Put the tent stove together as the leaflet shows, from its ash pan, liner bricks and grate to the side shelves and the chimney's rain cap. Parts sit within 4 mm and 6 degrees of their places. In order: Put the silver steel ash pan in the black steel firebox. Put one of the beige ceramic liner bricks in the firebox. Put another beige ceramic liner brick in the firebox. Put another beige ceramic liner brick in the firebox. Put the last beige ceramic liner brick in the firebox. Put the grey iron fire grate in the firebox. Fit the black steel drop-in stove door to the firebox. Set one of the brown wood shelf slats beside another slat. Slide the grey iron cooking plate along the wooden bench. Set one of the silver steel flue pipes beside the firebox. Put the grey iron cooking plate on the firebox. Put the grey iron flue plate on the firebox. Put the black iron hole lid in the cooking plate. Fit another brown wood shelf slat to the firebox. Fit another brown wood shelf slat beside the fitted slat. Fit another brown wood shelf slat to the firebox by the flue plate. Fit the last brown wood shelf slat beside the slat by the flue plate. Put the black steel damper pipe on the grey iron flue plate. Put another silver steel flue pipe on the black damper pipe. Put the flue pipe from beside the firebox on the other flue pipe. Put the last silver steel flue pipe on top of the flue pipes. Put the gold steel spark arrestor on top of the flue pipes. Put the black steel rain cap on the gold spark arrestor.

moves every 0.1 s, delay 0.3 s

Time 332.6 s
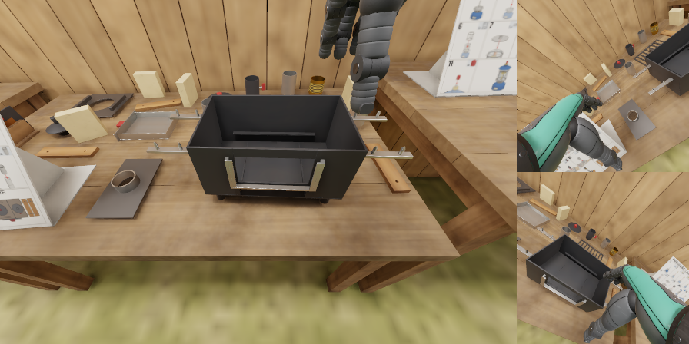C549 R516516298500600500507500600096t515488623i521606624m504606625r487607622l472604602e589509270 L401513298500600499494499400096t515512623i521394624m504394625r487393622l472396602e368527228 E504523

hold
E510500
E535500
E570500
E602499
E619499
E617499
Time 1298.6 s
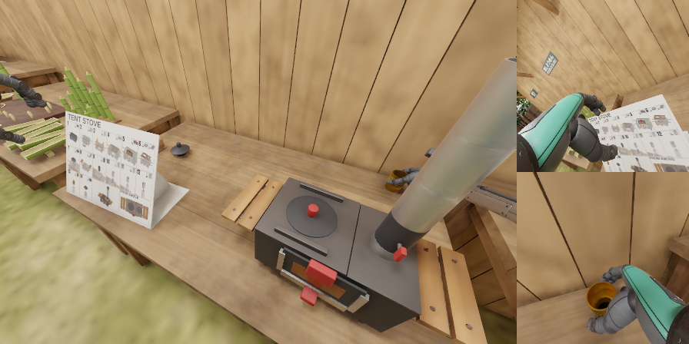C541 R634620386462571559584500554070t515504624i524589626m506589625r490540566l478540559e605555270 L386541335498588547504547412066t515494624i524413625m506413625r490460566l478461560e368533211 E497526

Rt500505500m500495500
Rt500505500i500496500m500495500
Rt500505500i500496500m500495500
Ri500496500m500495500
Rt500504500i500495500m500495500
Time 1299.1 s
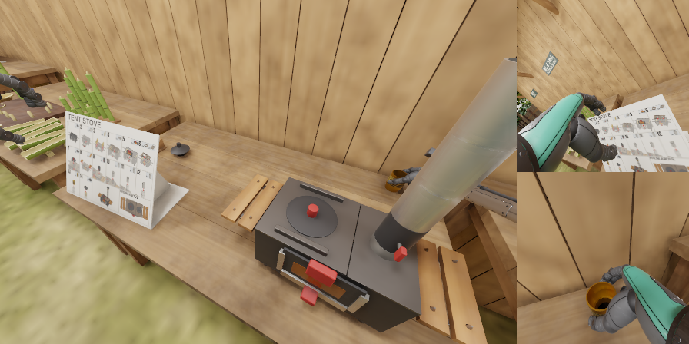C541 R634620386462571559584500554061t515509624i524585626m506584625r490540566l478540559e605555270 L386541335498588547504547412066t515494624i524413625m506413625r490460566l478461560e368533211 E497526

Rt500504500i500495500m500495500
Rt500499500i500495500m499500500
Ri500494500m500501500
Ri500494500
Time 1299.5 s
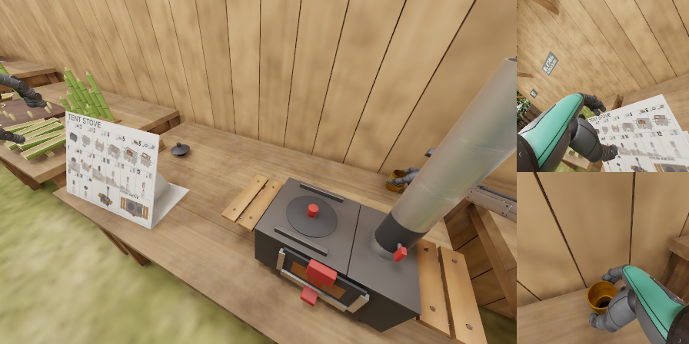C541 R634620386462571559584500554052t515512624i524580626m506579625r490540566l478540559e605555270 L386541335498588547504547412066t515494624i524413625m506413625r490460566l478461560e368533211 E497526

Ri500494500
Rt500508499i499496499m500496499
Rt501525496i498490497m500489497r500500498l501500498
Rt503538491i498485496m499483495r500500497
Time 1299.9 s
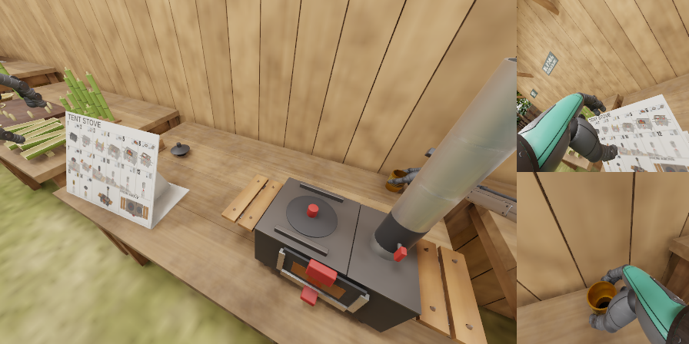C541 R634620386462571559584500554051t515511624i524574626m506580626r490540566l478540559e605555270 L386541335498588547504547412066t515494624i524413625m506413625r490460566l478461560e368533211 E497526

Rt503538489i498483495m499482495r500500497l501500497
Rt503538488i498480494m499479494r500500497
Rt502537488i498479494r500500497l500500498
Rr500500497l500500498
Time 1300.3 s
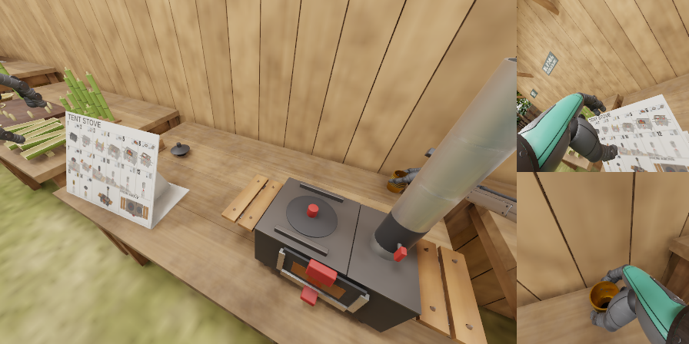C541 R634620386462571559584500554041t516517624i523570625m506577625r490540564l479540557e605555270 L386541335498588547504547412066t515494624i524413625m506413625r490460566l478461560e368533211 E497526

Ri498481495r500500497l500500498
Rt501535489i498483495m500481494l500501498
Rt500526493i498488497m501485496r500501497l500501498
R500499500l500501498
Rl500501498
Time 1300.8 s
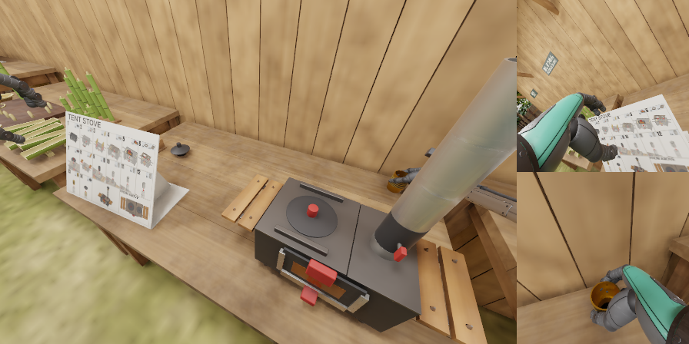C541 R634620386462571559584500554039t516518624i524568625m505576625r490540560l479540554e605555270 L386541335498588547504547412066t515494624i524413625m506413625r490460566l478461560e368533211 E497526

Rr499501499
R500497500
R500493500
R500486500r500502499
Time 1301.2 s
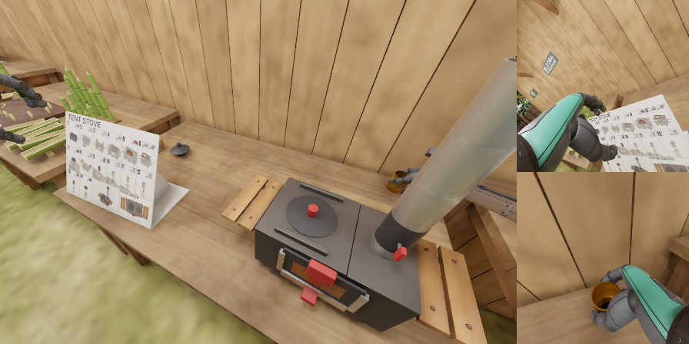C541 R634620386462571559584500554040t515517624i524568625m506576625r490541557l478541552e605555270 L386541335498588547504547412066t515494624i524413625m506413625r490460566l478461560e368533211 E497526

R500481500
R500486499
R500494499t503531492i498486496m499482495
Rt503534490i498484495m499481494
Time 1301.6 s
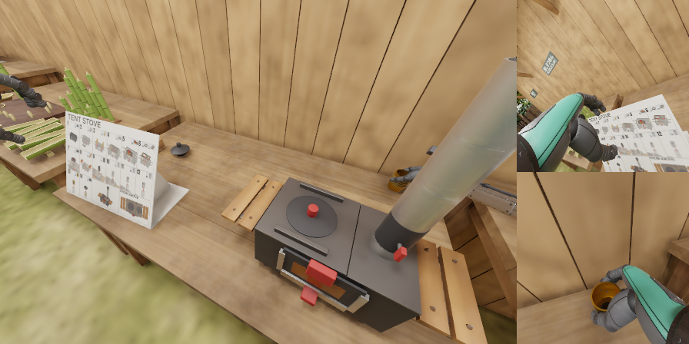C541 R634617386462571559584500554040t514518624i524568625m507576625r490542556l478542551e606553270 L386541335498588547504547412066t515494624i524413625m506413625r490460566l478461560e368533211 E497526

Rt504538488i498482494m499479493
R499500499
R496503493499500499500e504490498
R493507487497500498500i497483495e507485495
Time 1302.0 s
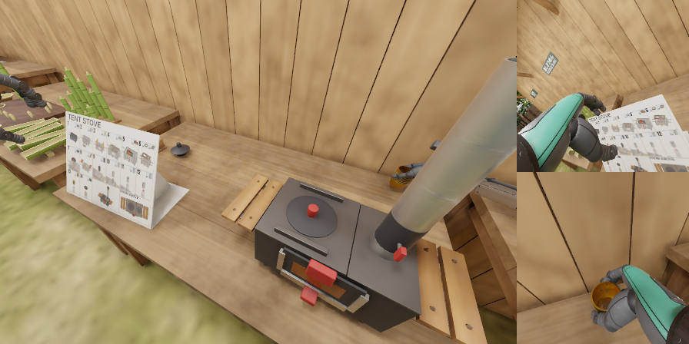C541 R634614386462571559584500554040t514518624i524568625m506576625r490543556l478542551e608550269 L386541335498588547504547412066t515494624i524413625m506413625r490460566l478461560e368533211 E497526

R492509484497500498500e509489491
R492510486497500498500e508497490
R495508492
R497506497
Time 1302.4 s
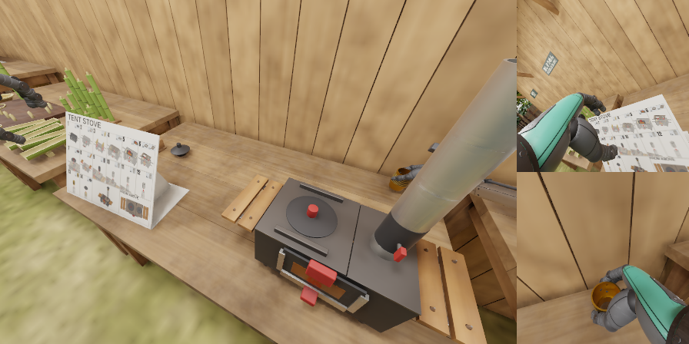C541 R632616384463572558584500554039t515518624i525568625m506576625r490543556l478542551e609547268 L386541335498588547504547412066t515494624i524413625m506413625r490460566l478461560e368533211 E497526

R499504499
R500502500
hold
R500500499
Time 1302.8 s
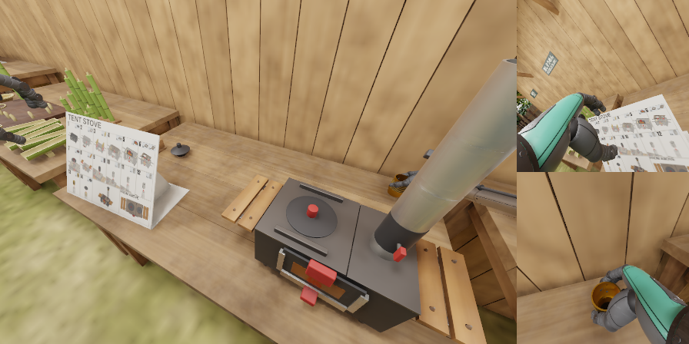C541 R630619380464575556584500554039t515518624i524568625m506576625r490543556l478542551e611547265 L386541335498588547504547412066t515494624i524413625m506413625r490460566l478461560e368533211 E497526

hold
hold
Rt503529492i498487496m500484495
R500500500t501510499i499496499m500494499
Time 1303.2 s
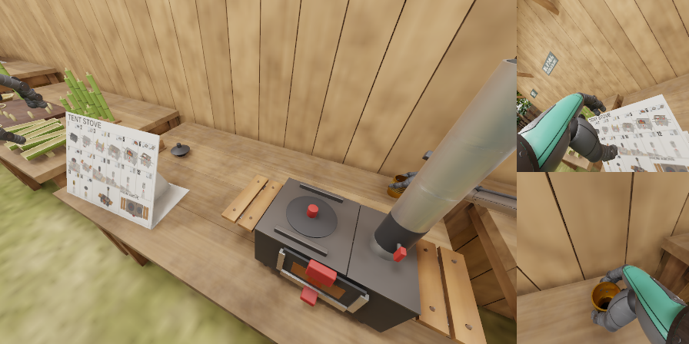C541 R630620380464575556584500554039t515518624i524568625m506576625r490543556l478542551e611548265 L386541335498588547504547412066t515494624i524413625m506413625r490460566l478461560e368533211 E497526

Rt500499500i500501500m500501500
Rt500499500i500501500
Rt500499500i500502500m500502500
Rt500499500i500502500m500502500
Rt500496500i500507500m500506500r500499501l500499501
Rt500490500i500514500m500510500r500499502l501498503
Rt500490500i499516500m500511500r500498506l501498505
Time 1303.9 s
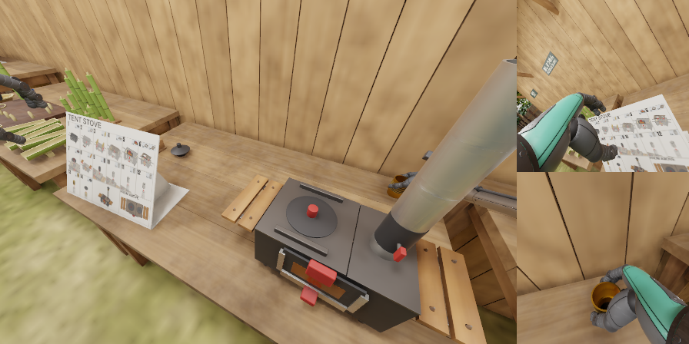C541 R630620380464575556584500554045t515515624i524570625m506579625r490543556l478542551e611548266 L386541335498588547504547412066t515494624i524413625m506413625r490460566l478461560e368533211 E497526

Rt500494500m500506500r500499504
Rm500501500r500499507
Rm500498500l500500502
hold
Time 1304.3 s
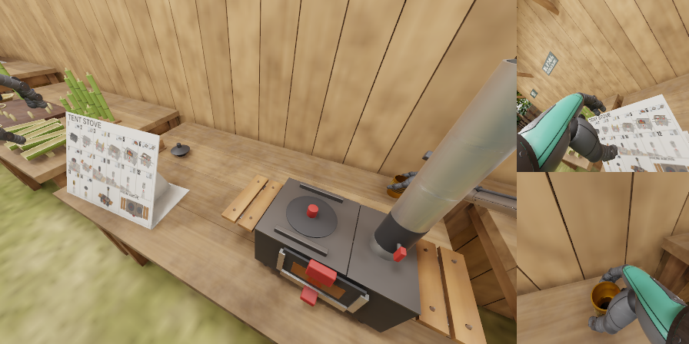C541 R630620380464575556584500554067t515506624i524585625m506589625r490541560l479539555e611548266 L386541335498588547504547412066t515494624i524413625m506413625r490460566l478461560e368533211 E497526

Rr500500502l500500502
hold
Rl500500502
hold
R500499499
R503498496503500502500
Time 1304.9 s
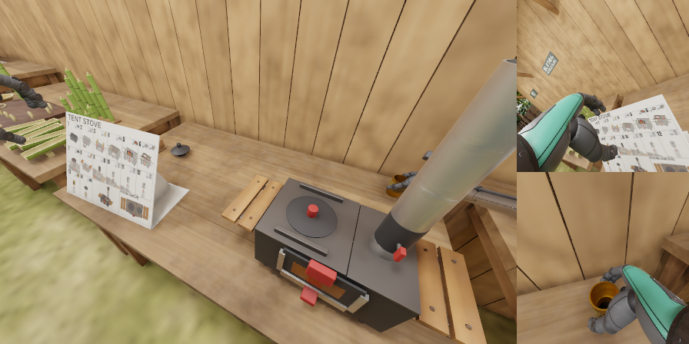C541 R630620380464575556584500554068t515505624i523588625m506588625r490540566l478539559e611548266 L386541335498588547504547412066t515494624i524413625m506413625r490460566l478461560e368533211 E497526

R506496492505500503500
R506497493504500503500
hold
hold
R499499500
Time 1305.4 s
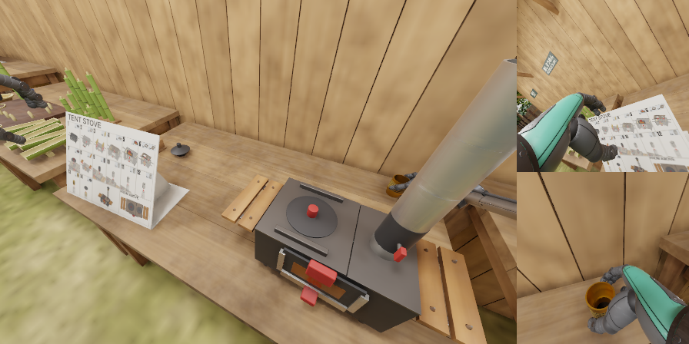C541 R631619378462571559584500554068t515505624i523588625m506588625r490540566l478539559e612548263 L386541335498588547504547412066t515494624i524413625m506413625r490460566l478461560e368533211 E497526

hold
hold
Rt500503500i500497500m500497500
Rt500506500i500494500m500495500
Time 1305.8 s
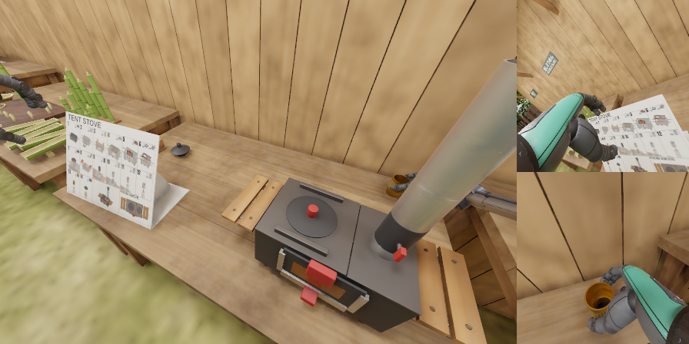C541 R631619378461570559584500554068t515505624i523588625m506588625r490540566l478539559e613548262 L386541335498588547504547412066t515494624i524413625m506413625r490460566l478461560e368533211 E497526

Rm500495500
Rt500505500i500495500m500495500
Rt500505500i500495500m500495500
Ri500495500m500495500
Rt500499500i500495500m500495500
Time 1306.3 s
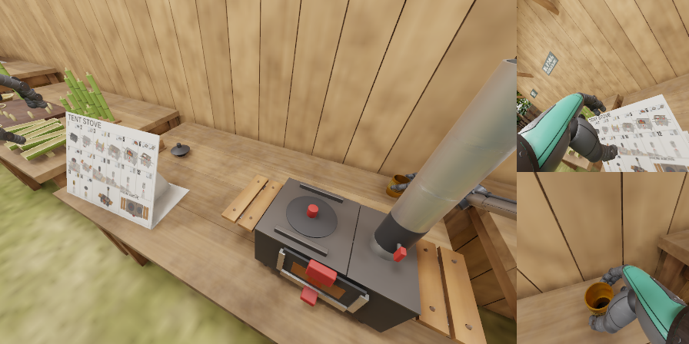C541 R631619378461570559584500554059t515510624i523583625m506584625r490540566l478539559e613548262 L386541335498588547504547412066t515494624i524413625m506413625r490460566l478461560e368533211 E497526

Rt501500500i501500500m501500500
Rt501516498i500494499m500494498r500500499l501500499
Rt502532494i499488498m500488497r500500497l501500497
Rt503541488i498481496m499481494
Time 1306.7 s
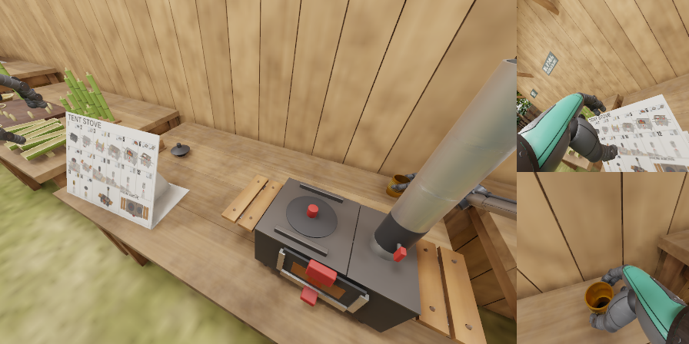C541 R631619378461570560584500554052t515511624i524578625m506579625r490540566l478539559e613548262 L386541335498588547504547412066t515494624i524413625m506413625r490460566l478461560e368533211 E497526

Rt503539489i498481496r500500497l501500497
Rt503540488i498478495m499479494r500500497l501501498
Rr500500497l501501498
Rr500500497l500500498
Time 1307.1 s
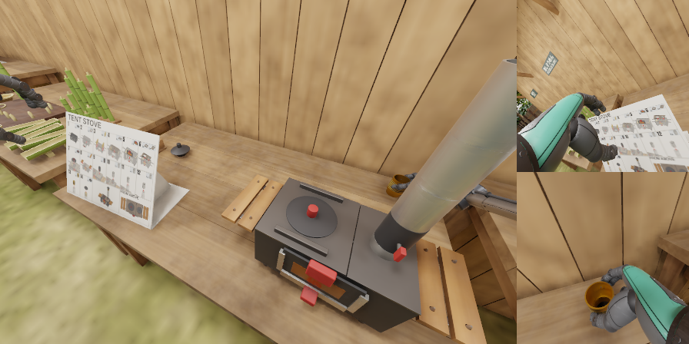C541 R631619378461570559584500554048t515515624i524577625m506579625r490540563l479539557e613548262 L386541335498588547504547412066t515494624i524413625m506413625r490460566l478461560e368533211 E497526

hold
R500499500r500501497l500500498
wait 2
R500496500r499501498l500501499
R500492499
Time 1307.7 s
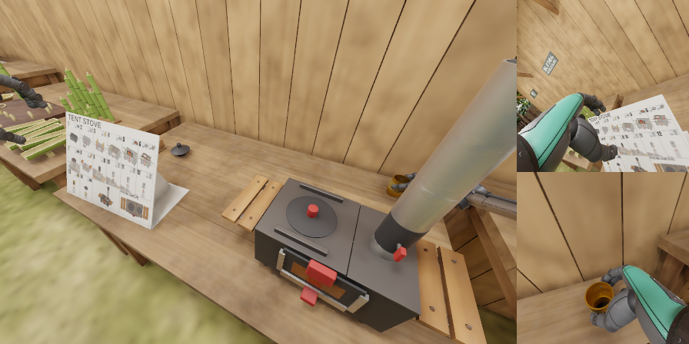C541 R631619378461570559584500554048t515514624i524577625m506578625r490541558l479540553e613548262 L386541335498588547504547412066t515494624i524413625m506413625r490460566l478461560e368533211 E497526

R500486499
R500483499t504541487r500501499l500501499
R501486500
hold
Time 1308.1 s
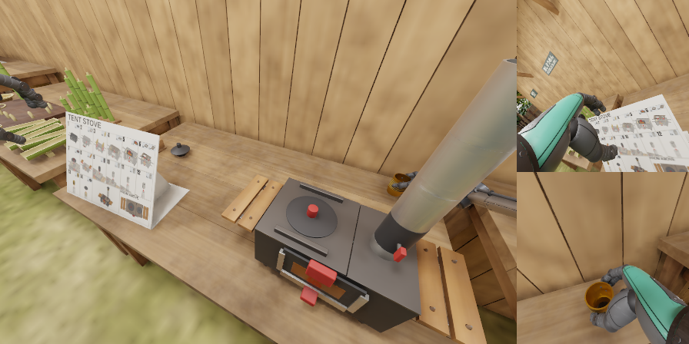C541 R631617378461570560584500554048t515514624i524577625m506578625r490542557l479541552e613547262 L386541335498588547504547412066t515494624i524413625m506413625r490460566l478461560e368533211 E497526

hold
hold
R500486500500497499500
R500471500500495499500
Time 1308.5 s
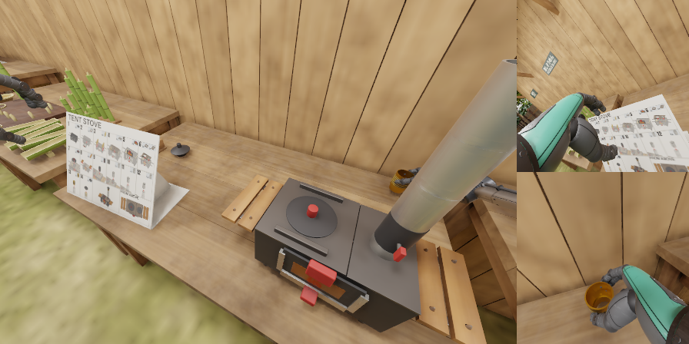C541 R632613378461570560584500554048t515514624i524577625m506578625r490543556l478542551e614545260 L386541335498588547504547412066t515494624i524413625m506413625r490460566l478461560e368533211 E497526

R501458500500493499500
R500455499500491500500
R500446500501489500500e507488488
R499439501501488499500e505487489
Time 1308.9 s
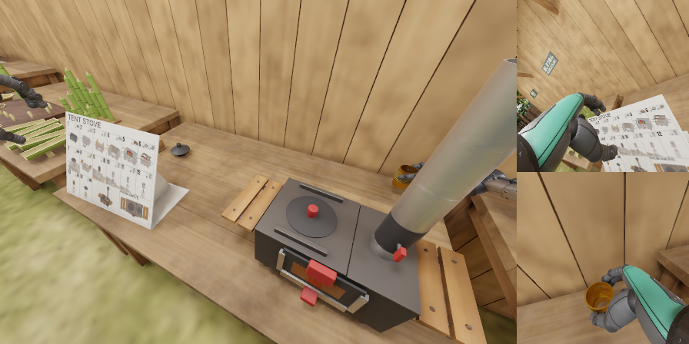C541 R632605378460571558582499558048t515514624i524577625m506578625r490543556l478542551e615542259 L386541335498588547504547412066t515494624i524413625m506413625r490460566l478461560e368533211 E497526

R499434502501487499500
R500433501501487499500
R499434500501487499500
R498434499501487499500
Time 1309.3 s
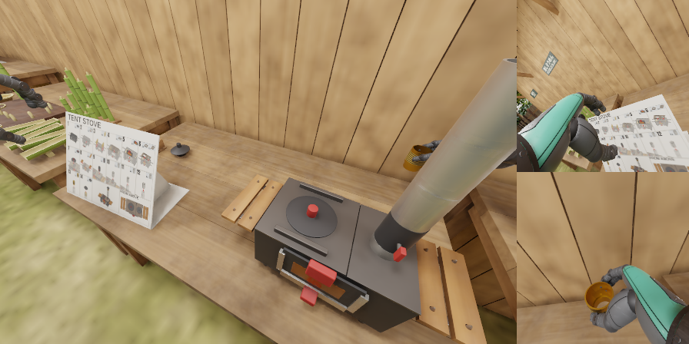C541 R632583378452571552572498569048t515514624i524577625m506578625r490543556l478542551e618536255 L386541335498588547504547412066t515494624i524413625m506413625r490460566l478461560e368533211 E497526

R495435494501486500500
R490437488501485500500
R484441481502484499500e500485499
R478446475502482499500e502485494
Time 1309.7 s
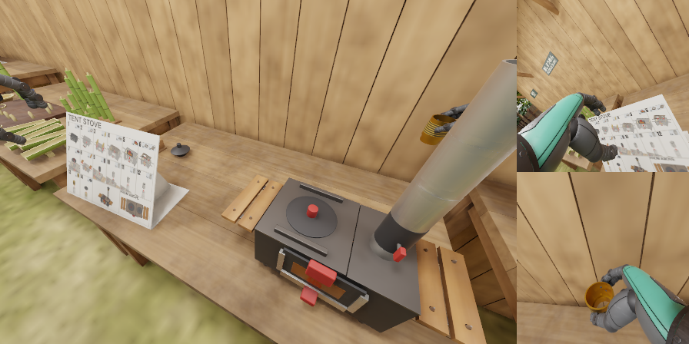C541 R631556377444571543559496581048t515515624i524577625m506578625r490543556l478542551e617532256 L386541335498588547504547412066t515494624i524413625m506413625r490460566l478461560e368533211 E497526

R473453468502479499500
R468459464502477500500
R466464461502476500500
R464466460502475500500
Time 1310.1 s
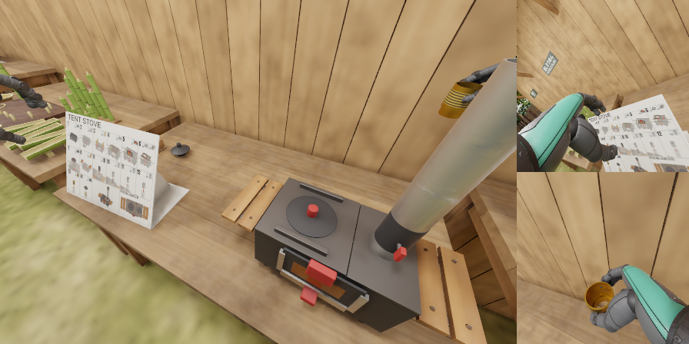C541 R623533368436571531538493592048t515514624i524577625m506578625r490543556l478542551e617526256 L386541335498588547504547412066t515494624i524413625m506413625r490460566l478461560e368533211 E497526

R464467459502475500500
R463467459502475501500
R463468459501475501500
R463468460501475501500
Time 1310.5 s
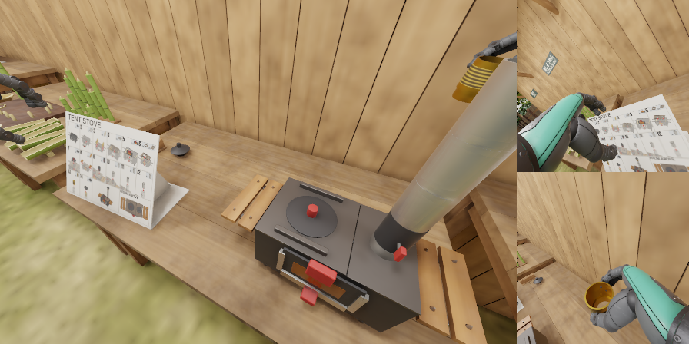C541 R609518352430571511505490599048t515514624i524577625m506578625r490543556l478542551e619524251 L386541335498588547504547412066t515494624i524413625m506413625r490460566l478461560e368533211 E497526

R462468460501475501500e497488504
R462468460502475501500
R462467460502475502500
R462468460501475502500
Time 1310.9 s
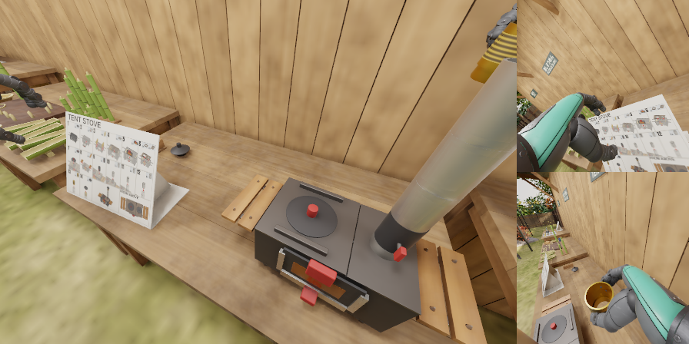C541 R594504334430570489471486595048t515514624i524577625m506578625r490543556l478542551e619523251 L386541335498588547504547412066t515494624i524413625m506413625r490460566l478461560e368533211 E497526

R461469461500475502500
R460471461500475502500
R462480462500477502500
R466490465500479502500e498498502
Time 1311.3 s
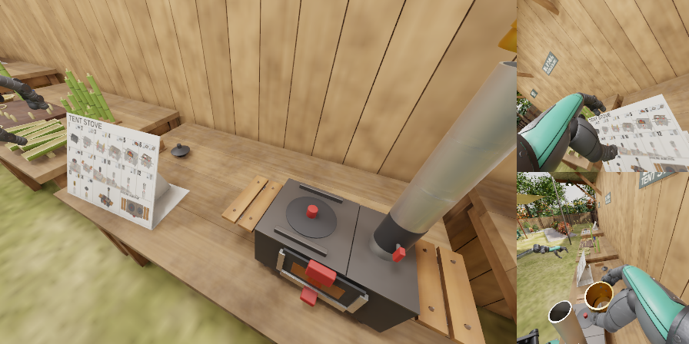C540 R579492317437570467440482578048t515514624i524577625m506578625r490543556l478542551e617519253 L386541335498588547504547412066t515494624i524413625m506413625r490460566l478461560e368533212 E497526

R475506474500484502500e503504496
R484519485500489502500
R492519494499494501500
hold
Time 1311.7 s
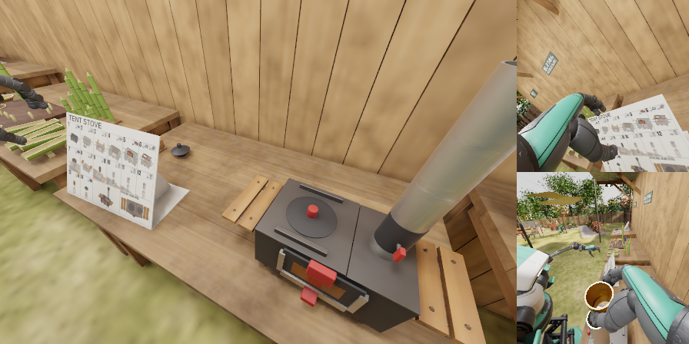C540 R565485301449570450419480555048t515514624i524577625m506578625r490543556l478542551e615516255 L386541335498588547504547412066t515494624i524413625m506413625r490460566l478461560e368533212 E497526

hold
R499500500
E499500
E485496
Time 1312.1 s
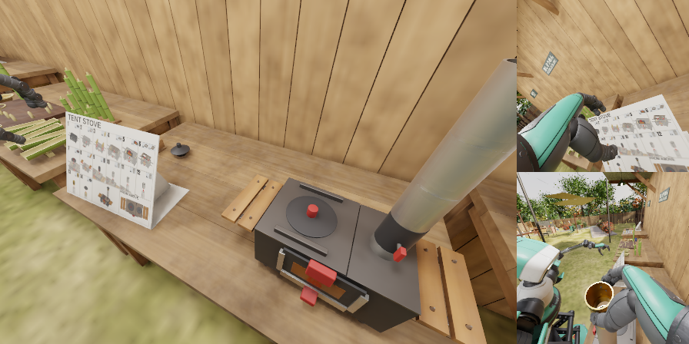C541 R562490298452569446415479549048t515514624i524577625m506578625r490543556l478542551e617519253 L386541335498588547504547412066t515494624i524413625m506413625r490460566l478461560e368533211 E497526

E458487
E425478
E403471
E402471
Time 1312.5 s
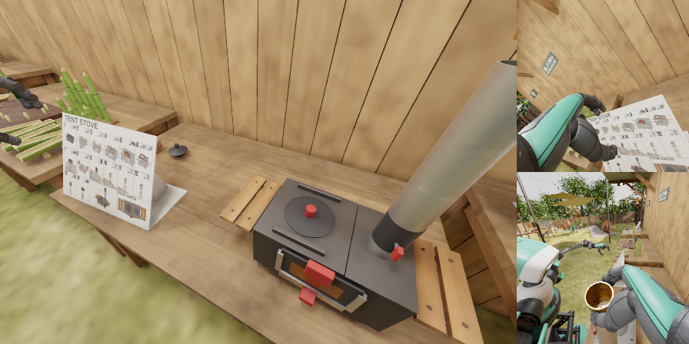C540 R560490299453569445414479547048t515514624i524577625m506578625r490543556l478542551e616519256 L384541332497588547506547412066t515494624i524413625m506413625r490460566l478461560e369533208 E496525

E424477
hold
hold
hold
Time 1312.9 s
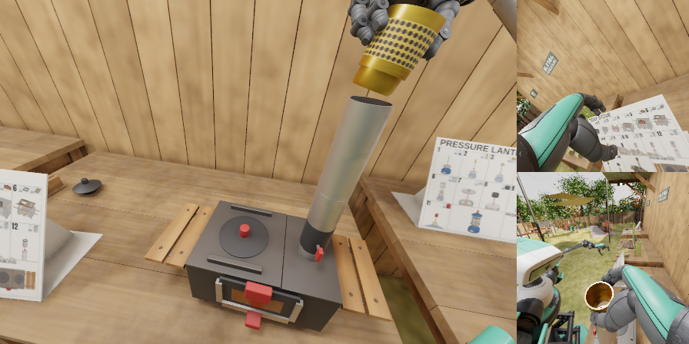C532 R531493317475569432403479514048t515514624i524577625m506578625r490543556l478542551e599522295 L354544285481588543537547420066t515494624i524413625m506413625r490460566l478461560e384536164 E475519

hold
hold
hold
hold
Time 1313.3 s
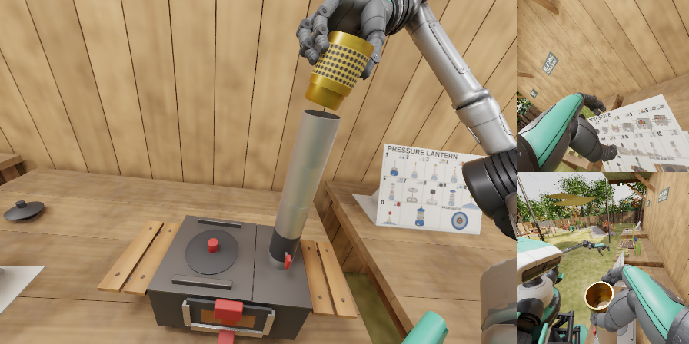C530 R522495320483569430402479504048t515514624i524577625m506578625r490543556l478542551e591523306 L349545270476588540545547424066t515494624i524413625m506413625r490460566l478461560e391537152 E469517

R500501500499500500500
R500503500498500500500
R500505501498499500500
R500506501498499500500
R500505500
R500504500499500500500
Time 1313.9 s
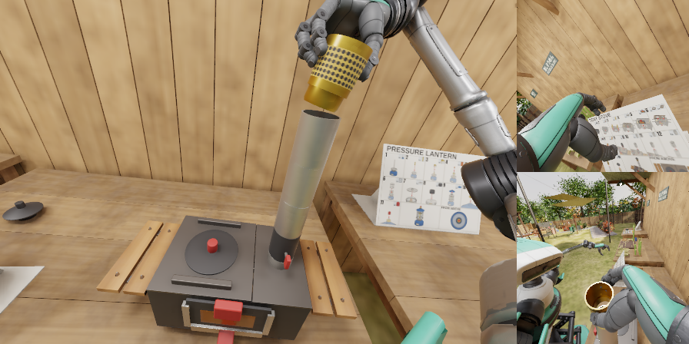C530 R522495320483568429402479504048t515514624i524577625m506578625r490543556l478542551e592524306 L349545270476588540545547424066t515494624i524413625m506413625r490460566l478461560e391537152 E469517

R502503500
R504502500
R505501499500500498500
R501500500500500494500
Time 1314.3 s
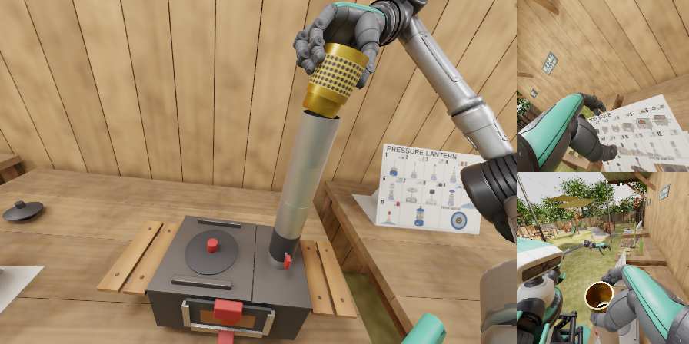C530 R522497320483567427402479504048t515514624i524577625m506578625r490543556l478542551e592525306 L349545270476588540545547424066t515494624i524413625m506413625r490460566l478461560e391537152 E469517

R496501500500500490500
R492501500500500489500
R492501500500500489500
R494502500500500491500
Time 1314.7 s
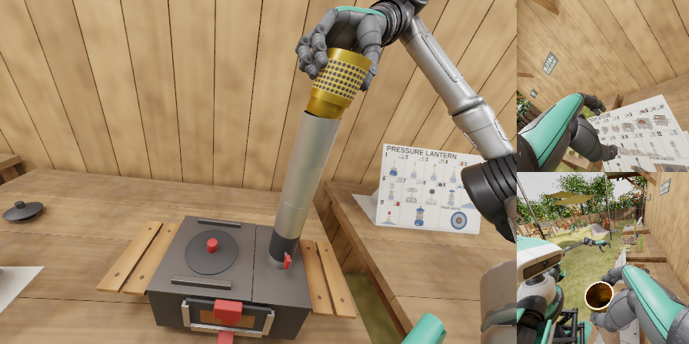C530 R523498320487567427401485504048t515514624i524577625m506578625r490543556l478542551e592525305 L349545270476588540545547424066t515494624i524413625m506413625r490460566l478461560e391537152 E469517

R497504499
R499505499t503541487m500481495r500501500
R500505499
R500505499
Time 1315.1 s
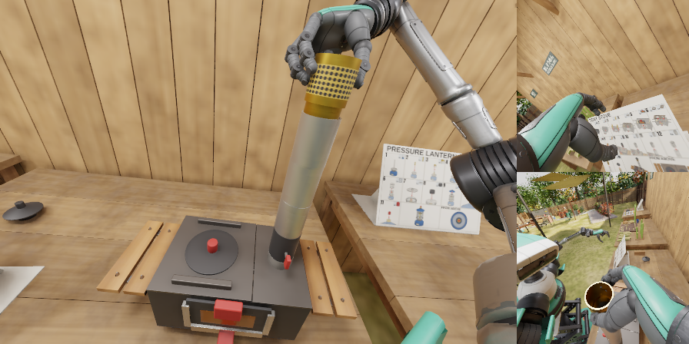C530 R520499320496568427400499504048t515514624i524577625m506578625r490543556l478542551e588522308 L349545270476588540545547424066t515494624i524413625m506413625r490460566l478461560e391537152 E469517

R499506499
R499505499
hold
R500500500
